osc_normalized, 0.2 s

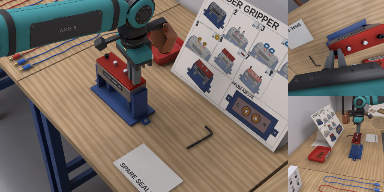R 537 -8 137, 0 0 -100, 17 99 0, 12. Camera -18 -731 956, 45 56 -70, 77 -63 0

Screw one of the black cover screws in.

[0.003, 0.000, -0.003, 0.000, 0.000, 0.000, 1.00]
